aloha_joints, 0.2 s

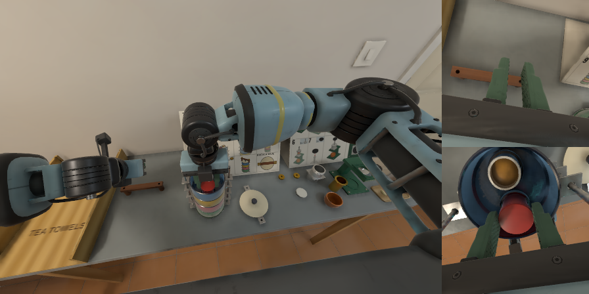R joints 119 14 -96 105 -85 85 92, 414 -2 188, 0 -1 -100, -4 -100 1, 41. L joints 114 56 -104 129 -142 72 85, 517 228 172, 68 0 -74, -1 -100 -1, 17. Torso joints 437. Base. Head -7 45. Camera 178 -10 570, 70 -9 -71, -13 -99 0
[1.990, 0.969, -1.822, 2.256, -2.477, 1.250, 1.492, 0.16, 2.081, 0.252, -1.670, 1.825, -1.485, 1.482, 1.602, 0.37, 0.437, 0.000, 0.000, 0.000, -0.128, 0.784]

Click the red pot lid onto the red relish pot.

[1.990, 0.969, -1.822, 2.256, -2.477, 1.250, 1.492, 0.16, 2.068, 0.250, -1.680, 1.824, -1.501, 1.471, 1.604, 0.29, 0.437, 0.000, 0.000, 0.000, -0.127, 0.784]
